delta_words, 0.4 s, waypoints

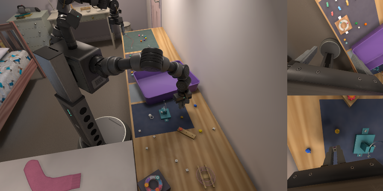R 184 861 778, 1 100 0, -94 1 -35, 11. L -254 558 1347, 0 100 0, 81 0 -59, 110. Base. Camera 926, -6 69 72, 100 8 0

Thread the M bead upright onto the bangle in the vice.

R left 82 up 76 away 13 cw 9 close 4 L left 1 tipaway 0 B499500500
